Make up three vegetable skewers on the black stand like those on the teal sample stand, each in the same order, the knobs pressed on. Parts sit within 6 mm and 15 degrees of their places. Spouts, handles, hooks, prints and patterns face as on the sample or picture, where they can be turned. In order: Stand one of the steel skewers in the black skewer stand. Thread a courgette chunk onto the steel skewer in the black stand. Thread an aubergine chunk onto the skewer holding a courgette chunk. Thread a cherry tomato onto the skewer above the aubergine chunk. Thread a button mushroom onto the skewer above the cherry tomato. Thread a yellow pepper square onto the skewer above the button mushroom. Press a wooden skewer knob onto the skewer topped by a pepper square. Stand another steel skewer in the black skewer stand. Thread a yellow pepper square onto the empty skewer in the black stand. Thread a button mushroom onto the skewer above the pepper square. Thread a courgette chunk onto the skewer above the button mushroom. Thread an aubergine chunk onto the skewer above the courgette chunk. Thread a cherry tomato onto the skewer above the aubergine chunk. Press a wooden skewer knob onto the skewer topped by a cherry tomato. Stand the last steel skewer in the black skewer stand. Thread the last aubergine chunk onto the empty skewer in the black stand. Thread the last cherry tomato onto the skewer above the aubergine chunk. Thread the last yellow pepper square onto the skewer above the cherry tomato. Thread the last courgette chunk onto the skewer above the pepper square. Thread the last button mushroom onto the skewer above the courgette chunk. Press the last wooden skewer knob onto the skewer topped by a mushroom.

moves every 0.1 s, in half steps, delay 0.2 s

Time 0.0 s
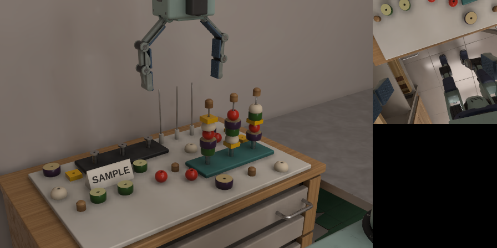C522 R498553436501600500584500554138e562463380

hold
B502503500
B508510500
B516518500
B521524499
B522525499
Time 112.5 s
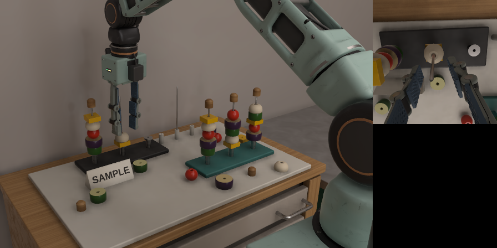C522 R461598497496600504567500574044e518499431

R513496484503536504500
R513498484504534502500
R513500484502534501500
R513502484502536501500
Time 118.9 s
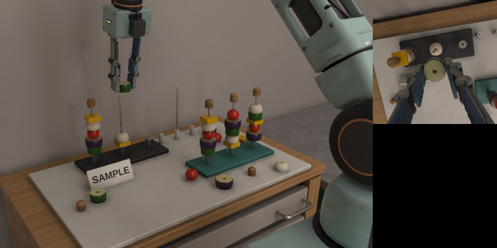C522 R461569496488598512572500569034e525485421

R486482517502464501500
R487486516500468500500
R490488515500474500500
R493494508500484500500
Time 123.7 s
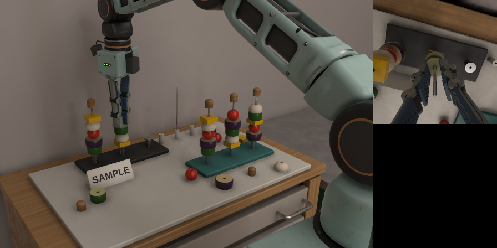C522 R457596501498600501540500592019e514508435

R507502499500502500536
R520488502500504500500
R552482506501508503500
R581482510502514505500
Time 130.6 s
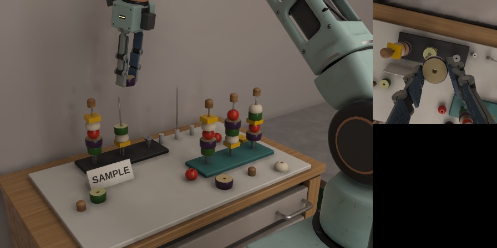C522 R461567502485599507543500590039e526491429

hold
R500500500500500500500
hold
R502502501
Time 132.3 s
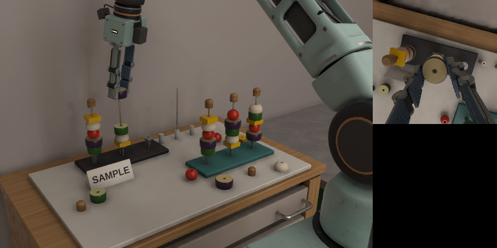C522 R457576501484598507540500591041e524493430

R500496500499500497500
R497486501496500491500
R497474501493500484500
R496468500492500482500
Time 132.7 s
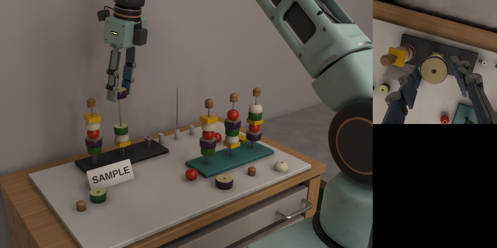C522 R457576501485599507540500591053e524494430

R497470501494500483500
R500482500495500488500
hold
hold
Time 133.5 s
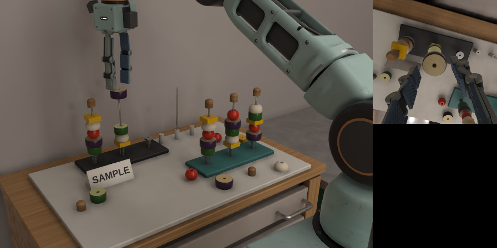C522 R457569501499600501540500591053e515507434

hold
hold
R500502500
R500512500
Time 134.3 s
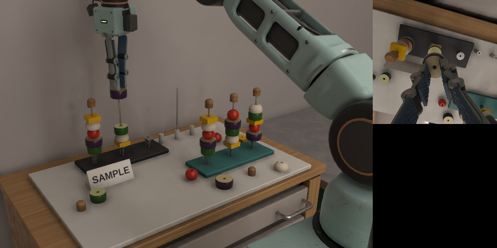C522 R457572501499600500540500591019e515506434

R500568500
R501568498
R503566499
R503552499
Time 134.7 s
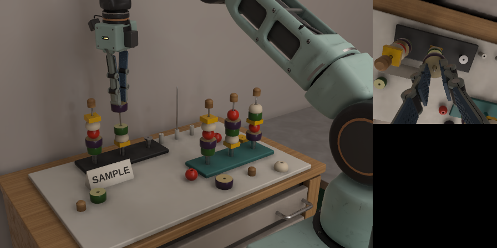C522 R457582501498600501540500591019e515506434

R501538498
R501524498
hold
R500512500
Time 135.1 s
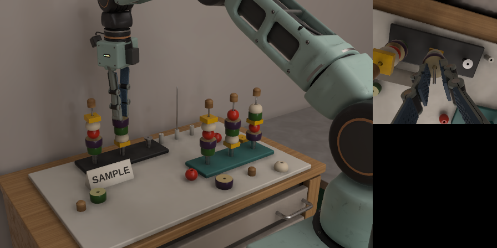C522 R457591501498600501540500591019e515507435

hold
R500510500500500500524
R504498497500504500500
R510484494500510500500
R523476487501522503500
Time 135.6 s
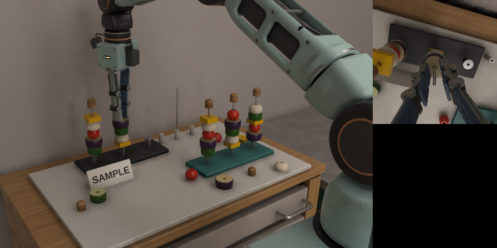C522 R457591501498600501541500591022e515506435

R533476482501530503500
R538488477501534503500
R536500476501536503500
R536506476503536504500
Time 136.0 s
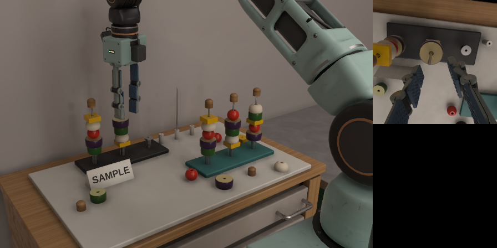C522 R463587498497600502556500583043e519499431

R538508477503536504500
R538510477502536501500
R537512479502536501500
R535514478502536501500
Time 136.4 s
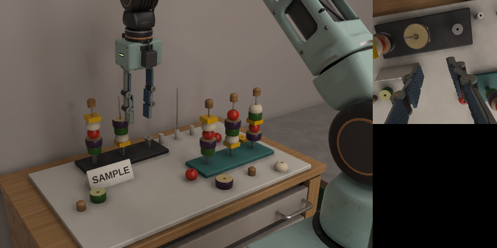C522 R471589492495600505576500564043e524489424

R536514476502536501500
R536516476504536502500
R536516476504536502500
R536516476502536501500
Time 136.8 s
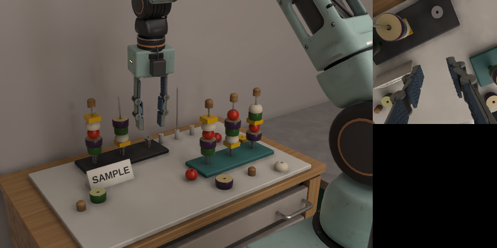C522 R479592488496600508591500541043e526483418

R536518476502536501500
R536520476503536499500
R536520476503536499500
R535520478503536499500
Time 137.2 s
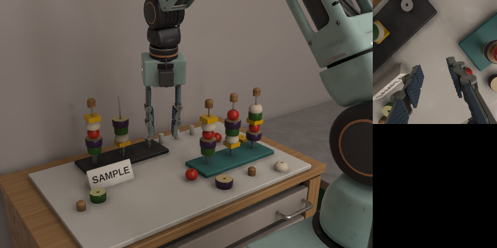C522 R487596482498599511599501515043e528478413

R536522476503536499500
R536524476503534499500
R535526478503534499500
R535534478503536499500
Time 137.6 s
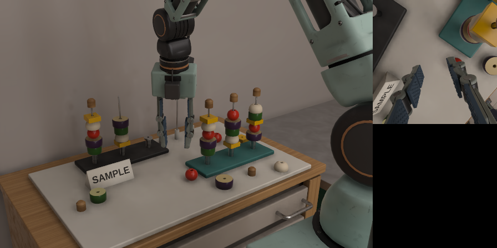C522 R494600477501599514599500488043e528476408

R532538479504534497500
R525536484503524499500
R514530492501514498500
R506518497
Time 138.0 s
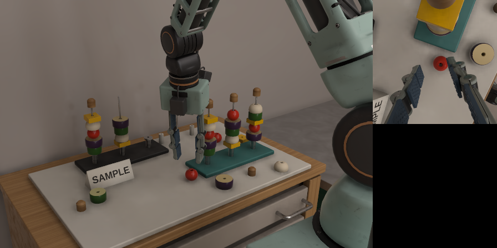C522 R501607473506599516593500464043e525476406

R501508498500502500500
hold
hold
hold
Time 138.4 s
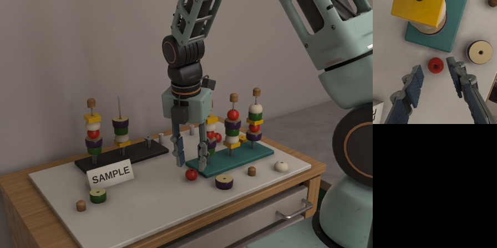C522 R503611472507599516591500459043e523477406

R499504502
R500508500
R500512500
R500512500
R500512500
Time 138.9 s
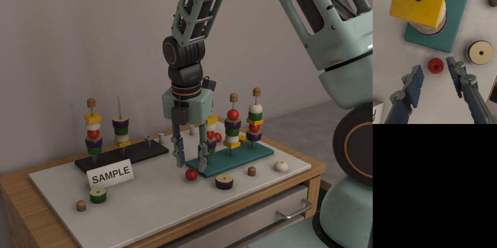C522 R503612472507599516591500460043e523478407

R500512500
R500512500
R500512500
R500512500
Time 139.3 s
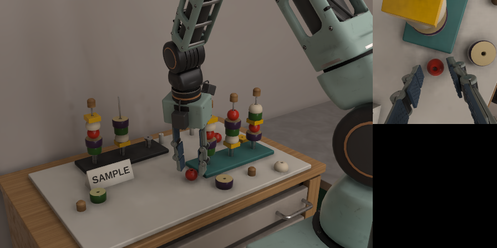C522 R503614472507599516591500460043e522479408

R500510500
R501510498
R501512498
R500510500
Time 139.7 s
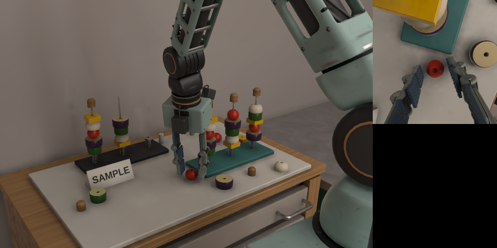C522 R503617472507599516592500460043e521480409

hold
hold
R500498500500500500489
hold
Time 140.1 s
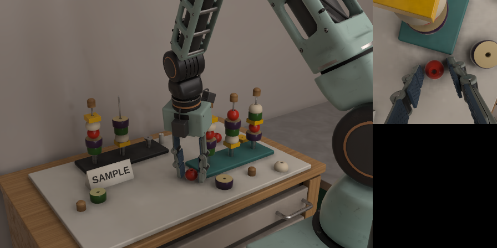C522 R503618472507599516592500460043e520481410

hold
hold
hold
hold
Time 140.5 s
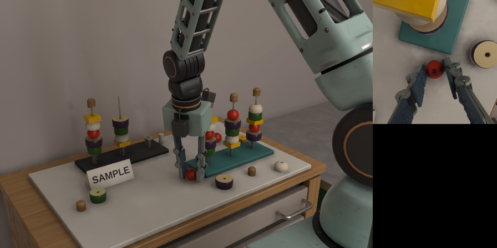C522 R503618472507599516592500460032e520481410

hold
hold
R500500500500500500497
hold
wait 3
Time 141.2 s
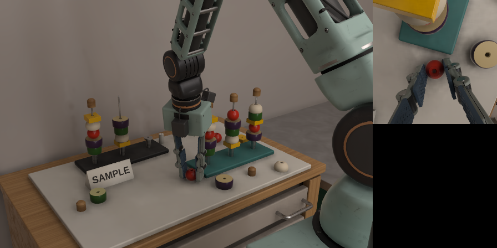C522 R503618472507599516592500460030e520481410

hold
R497486501
R493470505500496500500
R478454515500484500500
R461446524500474500500
R451438530501466498500
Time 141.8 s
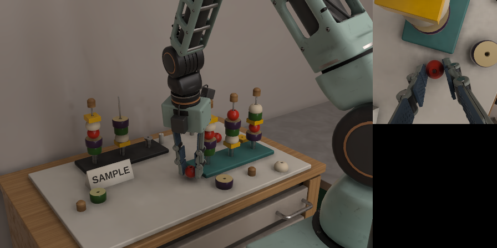C522 R502615472506599516592500461029e521480409

R445434534501464498500
R441432536500462500500
R441432536500462500500
R446434536500462500500
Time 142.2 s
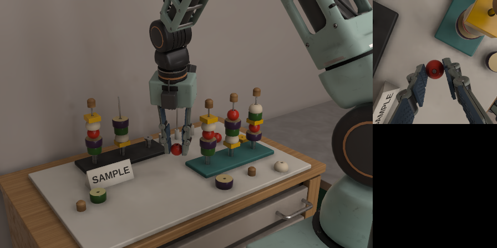C522 R492602479503598517599500483029e524478408

R444434535500462500500
R443434537500462500500
R441434536500462500500
R441434536500462500500
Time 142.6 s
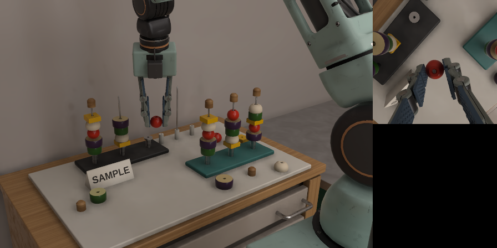C522 R480587486498598517599500512029e526478410

R444436535501462503500
R446440536501464503500
R449446534500466500500
R456460526500472500500
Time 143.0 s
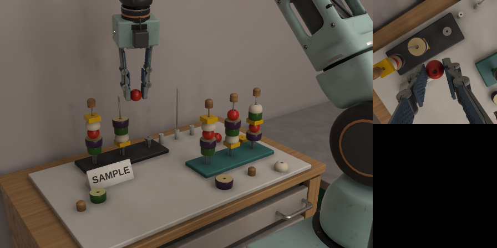C522 R467573494493599516592500540029e524482416

R469478519502480501500
R485490510502490501500
hold
hold
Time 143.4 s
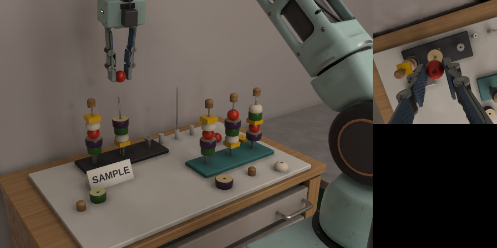C522 R458564500490599514581500558029e521489423

hold
hold
R497510501
R497522501
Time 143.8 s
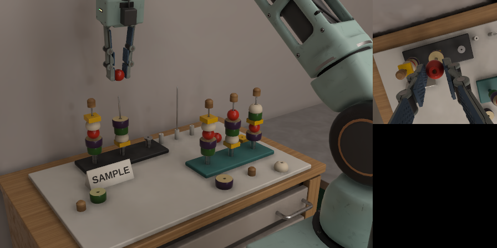C522 R458564501490599514581500559029e520490423

R497532501
R498532499
R500530500
R500524500
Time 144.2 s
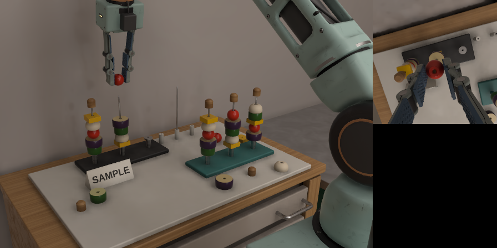C522 R457568501490599514581500559029e520490423

R500518500
R500512500
R500510500
R500508500
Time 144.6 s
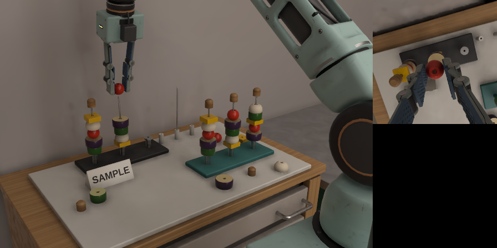C522 R457573501490598514581500559029e520491424

hold
hold
hold
R500500500500500500511
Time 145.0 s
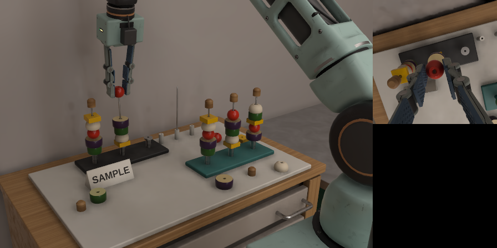C522 R457575501490598514581500559029e519491424

hold
hold
hold
R499492502496500498500
R499478502489500494500
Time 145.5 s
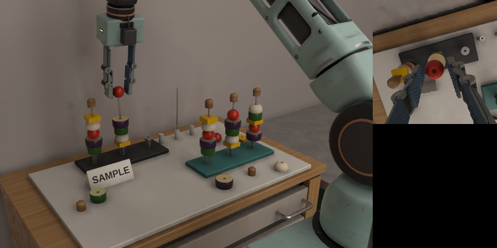C522 R457575501490598514581500559041e519491424

R499470502485500490500
R499470502485500490500
R499478502489500491500
R500490500
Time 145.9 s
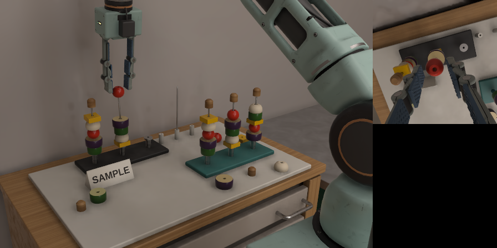C522 R457571501494599508581500559041e517496428

hold
hold
hold
R500500500500500500469
